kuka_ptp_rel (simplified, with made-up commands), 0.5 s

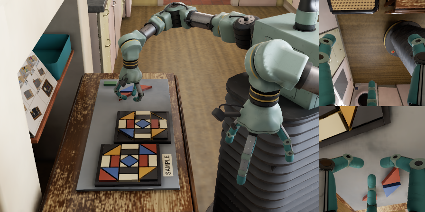R joints 70 82 -83 105 -124 94 -107, 385 -494 795, 0 0 -100, 21 -98 0, 35, tips 0 -25 133, 22 13 133, -22 12 133. L joints 113 49 -90 101 -119 131 -84, 465 275 1053, 0 0 -100, 0 -100 0, 142, tips 0 82 147, 71 -41 147, -71 -41 147. Torso joints 288. Base. Camera 1002 745 1600, -44 -73 -52, -86 51 1

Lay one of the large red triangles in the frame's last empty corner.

R: PTP_REL {A1 -4.67, A2 13.31, A3 -2.35, A4 -1.16, A5 7.80, A6 -10.30, A7 -5.69}
R: GRIP(35.0)
L: PTP_REL {A1 -0.05, A2 -0.08, A3 -0.05, A4 -0.17, A5 -0.02, A6 -0.03, A7 -0.09}
